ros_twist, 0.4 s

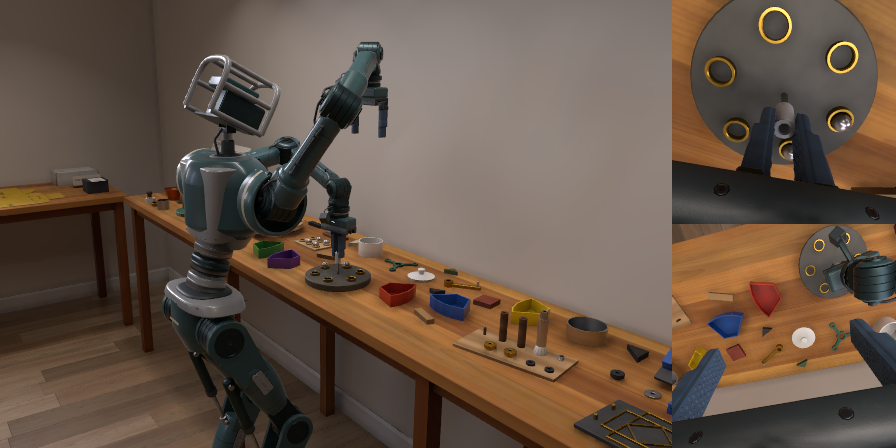R 351 -224 1349, 0 0 -100, 0 100 0, 110. L 361 -71 953, 0 0 -100, -17 98 0, 16. Base. Camera -735 -1585 1530, 56 79 -25, 81 -58 0

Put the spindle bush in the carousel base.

right_twist: {linear: {x: 0.000, y: 0.000, z: 0.000}, angular: {x: 0.00, y: 0.00, z: 0.00}}
right_gripper: {position: 0.110}
left_twist: {linear: {x: 0.001, y: 0.002, z: -0.078}, angular: {x: 0.00, y: 0.00, z: 0.00}}
left_gripper: {position: 0.000}
cmd_vel: {linear: {x: 0.000, y: 0.000}, angular: {z: 0.000}}
